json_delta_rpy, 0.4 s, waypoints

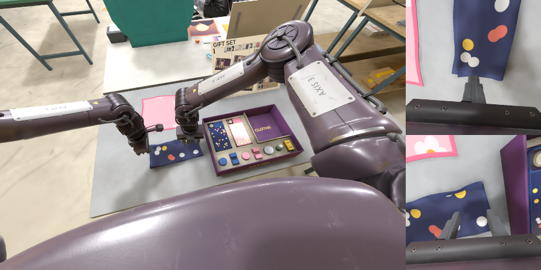R 453 -44 43, 0 1 -100, -16 -99 -1, 51. L 459 154 53, 0 0 -100, -100 0 0, 0. Base. Head -14 60. Camera 121 -16 692, 48 -12 -87, -24 -97 0

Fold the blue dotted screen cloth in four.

{"right": {"position": {"x": -6.7, "y": -1.4, "z": -10.3}, "rotation": {"roll": -0.1, "pitch": 0.1, "yaw": 9.1}}, "left": {"position": {"x": 0.2, "y": -0.2, "z": -0.1}, "rotation": {"roll": 0.3, "pitch": -0.4, "yaw": 0.1}}, "base": {"forward": -0.1, "left": -0.5, "turn_left": 0.0}, "head": {"pan": -0.7, "tilt": -0.3}}
